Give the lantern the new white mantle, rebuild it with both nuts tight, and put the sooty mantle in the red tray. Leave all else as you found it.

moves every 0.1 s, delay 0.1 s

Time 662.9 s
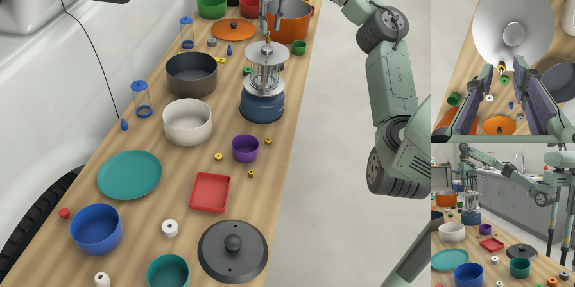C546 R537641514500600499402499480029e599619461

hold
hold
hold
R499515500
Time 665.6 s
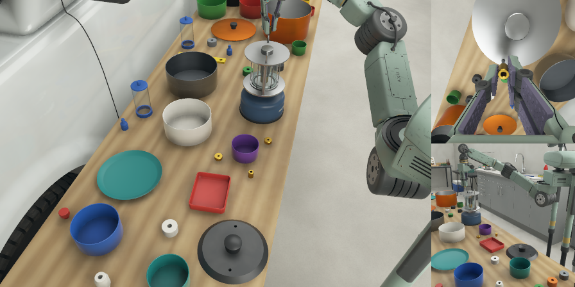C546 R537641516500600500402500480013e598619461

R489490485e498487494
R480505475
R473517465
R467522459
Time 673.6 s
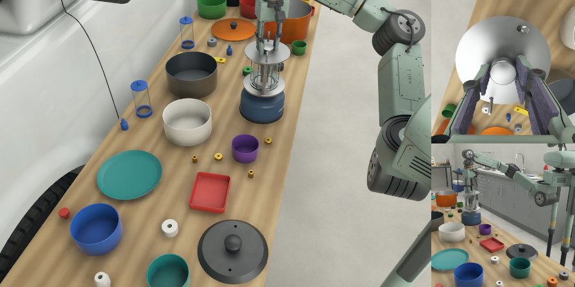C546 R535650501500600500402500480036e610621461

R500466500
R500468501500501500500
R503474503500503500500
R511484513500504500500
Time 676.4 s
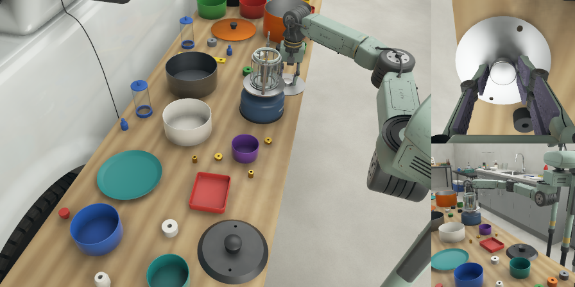C546 R562709537500600500402500520045e618651466

hold
hold
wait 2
R500491500
R500481499500499500540
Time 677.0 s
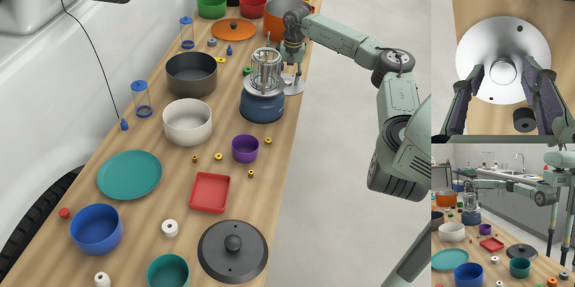C546 R562709537500600500402500520055e618651466

R500467497501498500500
R500459493500496500500
R499453488500494500500
R499451482500494500500
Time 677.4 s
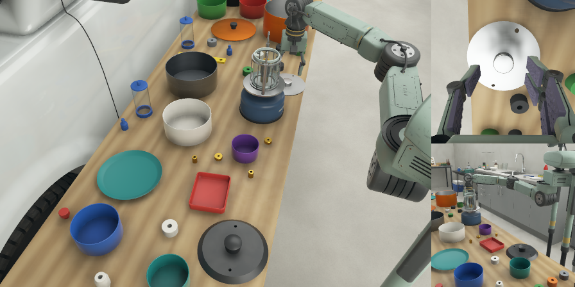C546 R562697535500600500402500517065e619645465

R499449479500494500500
R498451478499494500500
R498451479499494500500
R499452478499494500500
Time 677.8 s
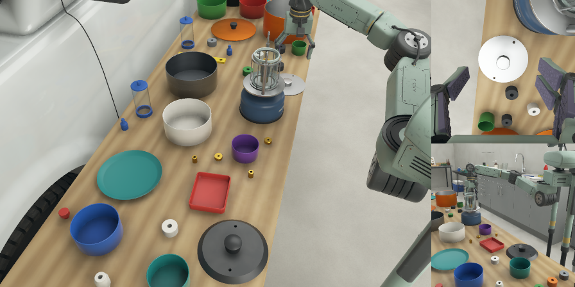C546 R562674526500600500400500507095e622635462

R498453474499493500500
R497457469500493500500
R497465462500493500500
R495475457499494500500
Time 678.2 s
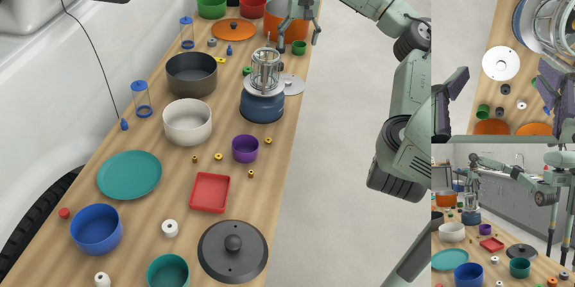C546 R561656515500600501400500498094e624625458

R489483458499494500500
R481487467499494500500
R469489482499494500500
R459490493499494500500
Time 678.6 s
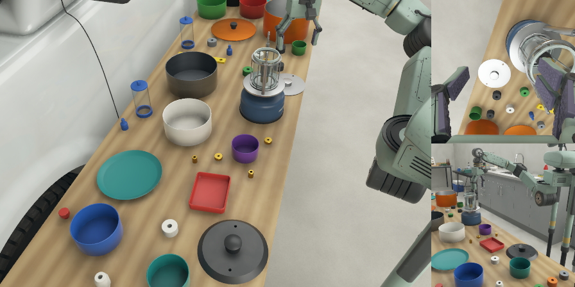C546 R557649501500600501401500490095e628621455

R457491501499494500500
R461492504500495500500
R470494505500497500500
R479496504500498500500
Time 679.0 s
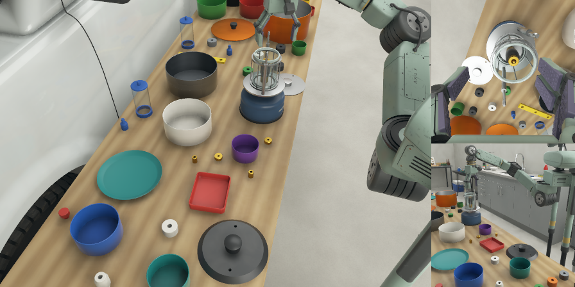C546 R539644500500600500402500481095e613618459

R490498502
hold
hold
hold
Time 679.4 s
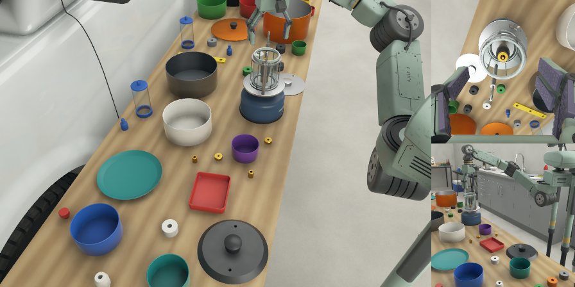C546 R535644500500600500402500480095e607618459

R501510501
R501519501
R501527501
R500528500
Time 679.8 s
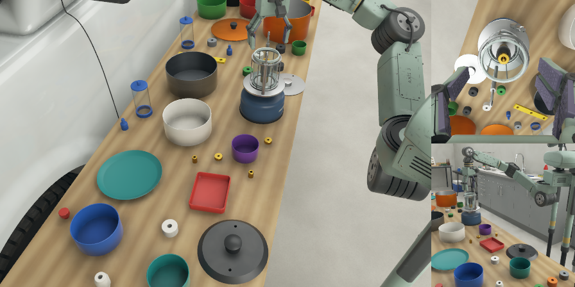C546 R535649501500600500402500480095e609619460

R500523500
R500515500
R500507500
hold
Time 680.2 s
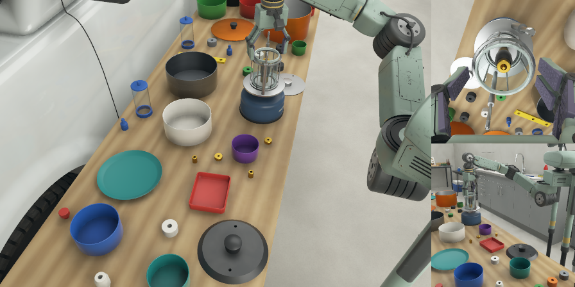C546 R535657501500600500402500480095e611624461

hold
R500501500500499501482
hold
R500501500500500500500
R500500500
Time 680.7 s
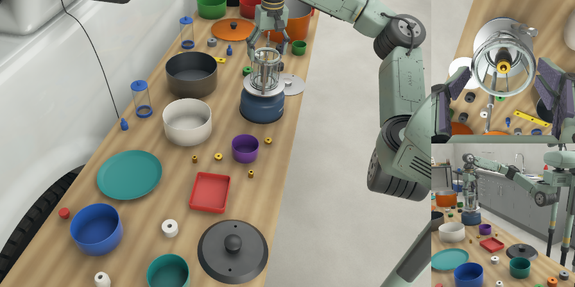C546 R535658501499600500402499479090e612625462

hold
hold
hold
R500500500500500500496
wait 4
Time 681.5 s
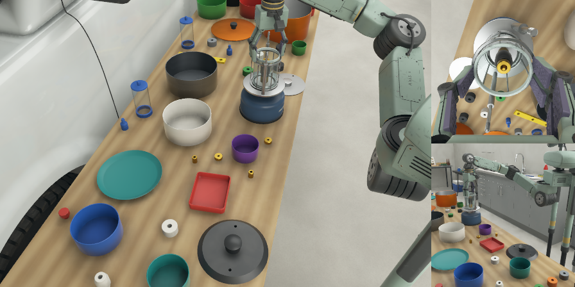C546 R535658501500600500402500480079e612625462

hold
hold
R500488500
R500476500
R500466500
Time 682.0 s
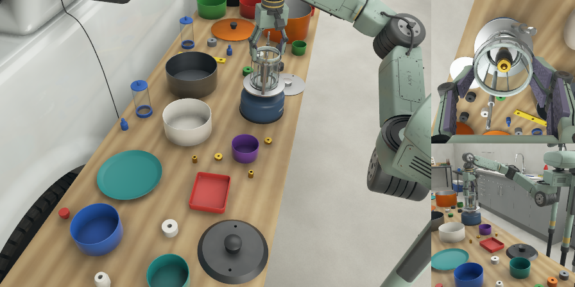C546 R535655501500600500402500480079e612624461

R500464499
R500463500501500500500
R500463499
R501464499501500501500
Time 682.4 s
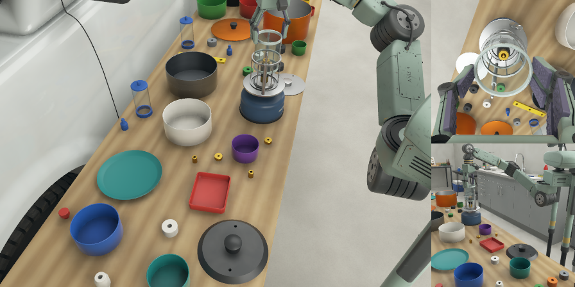C546 R535640501500600500402500480079e607617459

R500469499
R492478501501502501500
R480488503501503500500
R463496505500505500500
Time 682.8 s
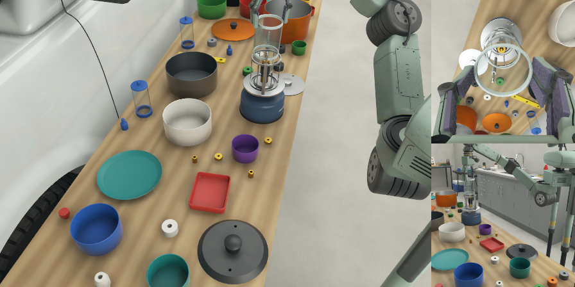C546 R535630501498600501402498481079e602612457

R452500505500506500500
R453502498500506500500
R463504488501506500500
R477510472501507501500
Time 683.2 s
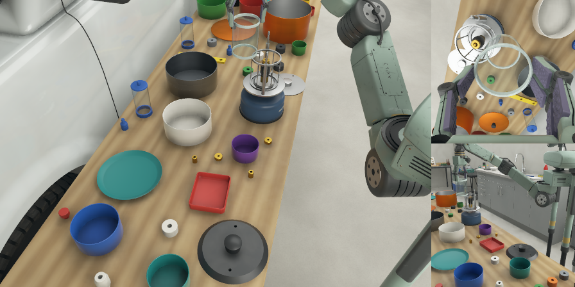C546 R516629501499600500401499489079e584611456

R490520462500508500500e524502504
R498533460499508499500
R501543464498507499500
R502551469498507500500
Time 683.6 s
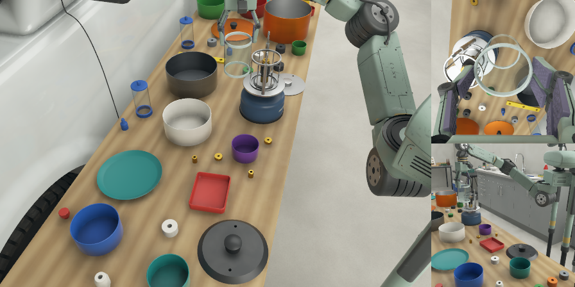C546 R512639487500600502400500500079e589612457

R502553472498507500500
R502554478499507500500
R502556483499507500500
R501557490499507500500
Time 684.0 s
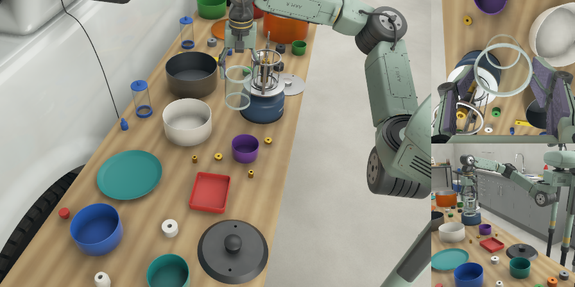C546 R512662476500600501400500510079e598620461

R501555494499507500500
R500546498500505500500
R500534499500504500500
R500520500
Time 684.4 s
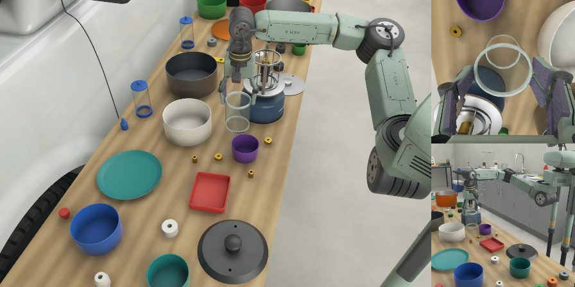C546 R512682474500600500402500518079e602629465

R501510500500501500515
Re502498499
hold
hold
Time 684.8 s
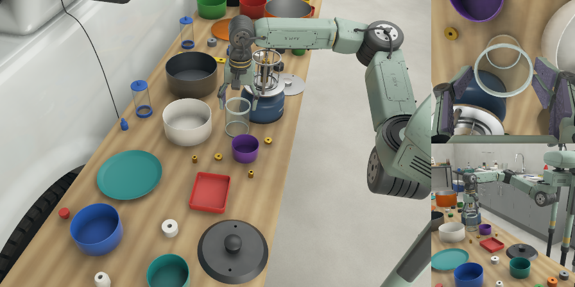C546 R513686474500600500402500520089e602631465

hold
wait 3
R500495500
R500487500500499500500
R500472500500497500500
